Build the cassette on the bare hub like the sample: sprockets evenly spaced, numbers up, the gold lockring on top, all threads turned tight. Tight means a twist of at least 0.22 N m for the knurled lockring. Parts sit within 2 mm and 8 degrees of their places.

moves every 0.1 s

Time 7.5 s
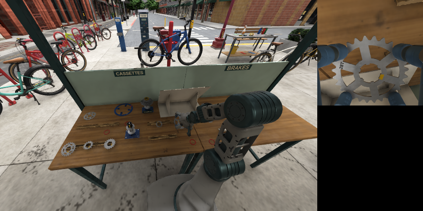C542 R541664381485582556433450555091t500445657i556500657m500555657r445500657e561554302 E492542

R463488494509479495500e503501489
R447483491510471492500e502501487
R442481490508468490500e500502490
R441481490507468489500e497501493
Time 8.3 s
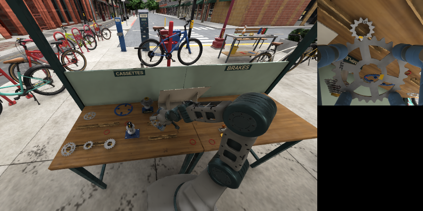C542 R494649374460578549409473470091t500445657i556500657m500555657r445500657e558555298 E492542

R440481491504468485500
R439481492499468480500
R438483493492467473500
R438487494486466468500
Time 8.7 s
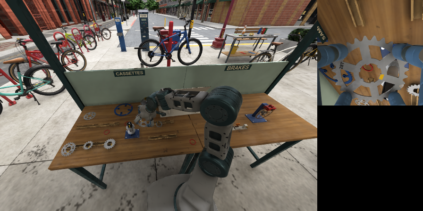C542 R468642370470592526429497430091t500445657i556500657m500555657r445500657e543556308 E492542

R439492494482465467500
R445497494484468472500
R456501494489476482500
R470505495495486491500
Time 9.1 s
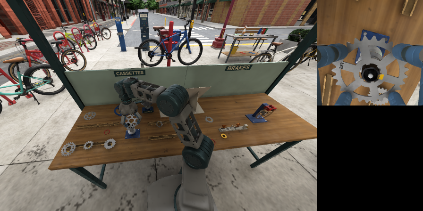C542 R448641366499600500463500407091t500445657i556500657m500555657r445500657e511565325 E492542

R484508498
R493509499500499500500
R498506500
R500503500
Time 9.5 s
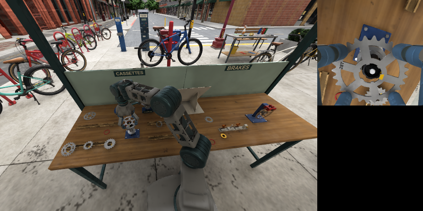C542 R445644366500600500466500406091t500445657i556500657m500555657r445500657e504568326 E492542

hold
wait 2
R501500499
R502500497
hold
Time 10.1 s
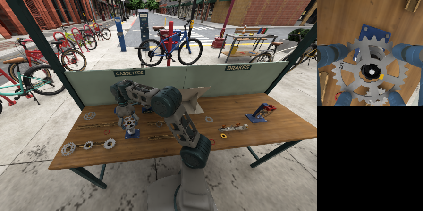C542 R445644365500600500466500406091t500445657i556500657m500555657r445500657e505567326 E492542

R501500499
hold
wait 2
R500501500
R500502500
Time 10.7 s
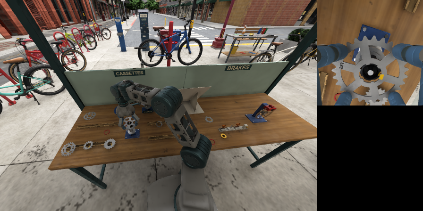C542 R445645365500600500465500406091t500445657i556500657m500555657r445500657e505567326 E492542

R500503500
R500503500
R500504500
R500504500
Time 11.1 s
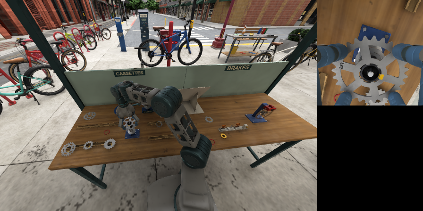C542 R445646365499600500465500406091t500445657i556500657m500555657r445500657e505568326 E492542

hold
R500503500
hold
hold
R500504500
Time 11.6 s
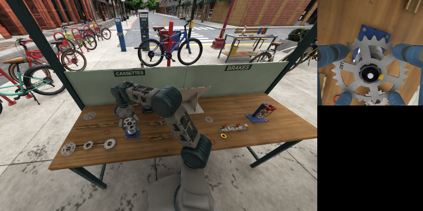C542 R445647365500600500466500406091t500445657i556500657m500555657r445500657e505568326 E492542

R500508500
R500512500
R501513500
R501511500
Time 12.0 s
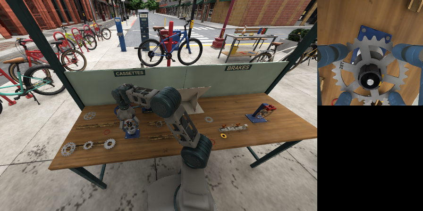C542 R445651365500600500466500406091t500445657i556500657m500555657r445500657e504569327 E492542

R500507500
R500505500
R500503500
hold
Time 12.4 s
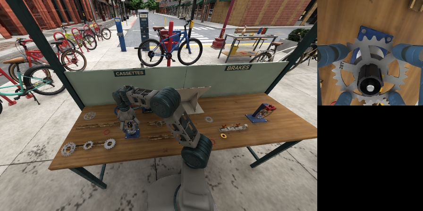C542 R445654365500600500465500406091t500445657i556500657m500555657r445500657e504569327 E492542

hold
R500501500t500508499i488500499m500489499r511500499
Rt500502500i495500500m500496500r504500500
Rt500497500i502500500m500503500r497500500
Rt500495500i505500500m500506500r494500500
Rt500494500i506500500m500507500r493500500
Rt500495500i507500500m500507500r493500500
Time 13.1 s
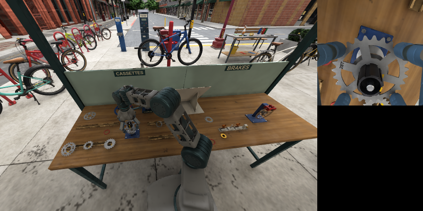C542 R445654365500600500466500406101t500440657i559500657m500560657r441500657e504569327 E492542

Rt500496500m500505500r495500500
Ri504500500m500501500r499500500
R501497500r501500500
R500489500t500501500i499500500m500498500
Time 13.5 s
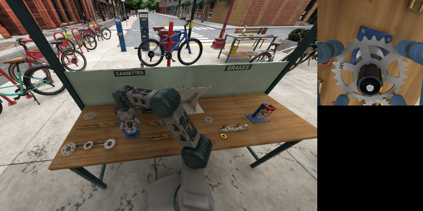C542 R445653365500600500465500406106t500437657i563500657m500562657r438500657e504569327 E492542

R501478500500501500500t500505500i493500500m500493500r507500500
R502468500500503500500t500509500i487500500m500488500r512500500
R515469499500506500500t500510500i490500500m500490500r510500500
R537480496500508499500t500512500i488500500m500488500r512500500
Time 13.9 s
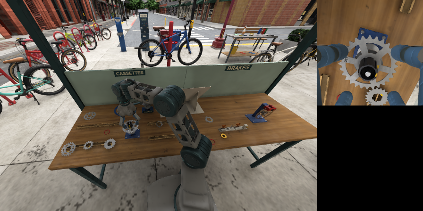C542 R450642365500600500460500408087t500446657i552500657m500552657r448500657e508566325 E492542

R554494494500510499500t500512500i488500500m500488500r512500500
R560502493500510500500t500512500i488500500m500488500r512500500
R559508493499510500500t500512500i488500500m500488500r512500500
R559510493499510500500t500511500i489500500m500490500r510500500
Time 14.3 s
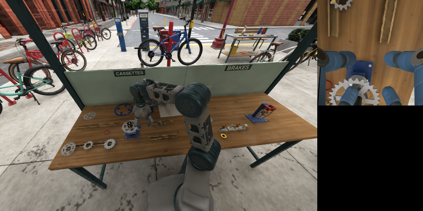C542 R474643362500600500447500415058t500461657i539500657m500538657r462500657e526559319 E492542

R559511493499510500500t500503500i495500499m500495499r505500499
R559511493500510500500t500503500i496500500m500496500r504500500
R559511494500510499500t500502499i496500499m500496499r504500499
R559511494500510499500t500506499i492500498m500492498r508500498
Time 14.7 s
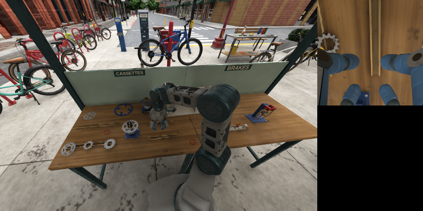C542 R499648359500600500435500424048t500466657i533500657m500533657r467500657e543556311 E492542

R559511493499510499500t500501500i499500500m500499500r501500500
R559511493499510500500t500503500i495500499m500495499r505500499
R559511494500510500500t500499501i503500501m500503501r496500501
R559511494500510499500i503500501m500503501r497500501
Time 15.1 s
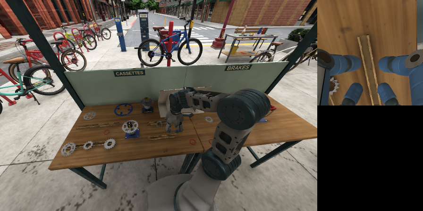C542 R524653357499600500424500435043t500468657i530500656m500530656r470500656e556554302 E492542

R559511493500510499500
R558511493500510500500e523501484
R559512493500510500500
R559511493500510500500
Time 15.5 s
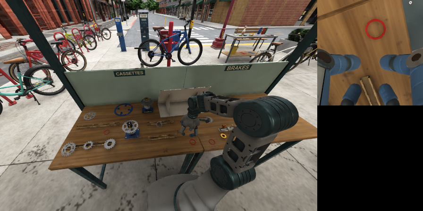C542 R549658354499600500416499446046t500467657i533500657m500533657r468500657e565554296 E492542

R558511494500510499500
R558511494500510499500
R559512493500510499500
R559512493500510500500
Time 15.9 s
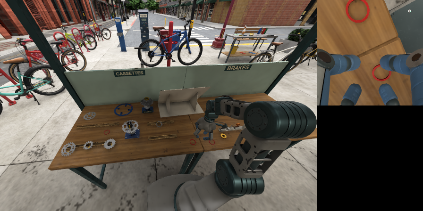C542 R574663351500600500409499459046t500467657i533500657m500533657r467500657e571555293 E492542

R553510494500510500500
R544508495500510499500
R533506497500509499500
R524504498500507499500
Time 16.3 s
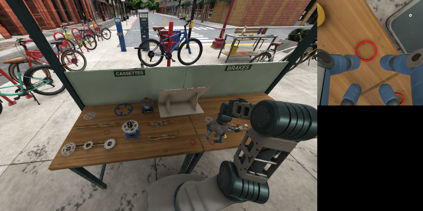C542 R592666349499600499404499472046t500467657i533500657m500533657r467500657e578556294 E492542

R517503498
R511502499
R505501500
R502500500500501500500
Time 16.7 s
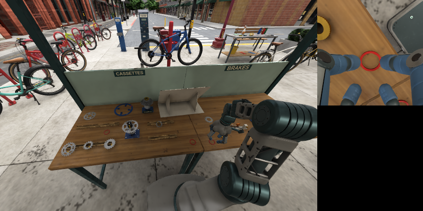C542 R596667349500600500403500474046t500467657i533500657m500533657r467500657e579557295 E492542

hold
hold
hold
R499508500
R499515500
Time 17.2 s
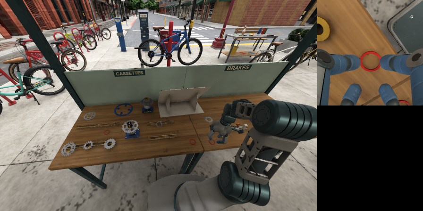C542 R596668349500600500403500475046t500467657i533500657m500533657r467500657e580557296 E492542

R499520500
R499521500
R499519500
R500515500
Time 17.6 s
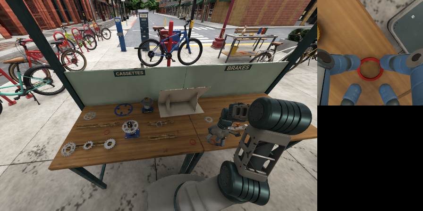C542 R595676349500600499403499475046t500467657i533500657m500533657r467500657e581559301 E492542

R500510500
R500505500
R500502500
hold
Rt500504500i496500500m500496500r504500500
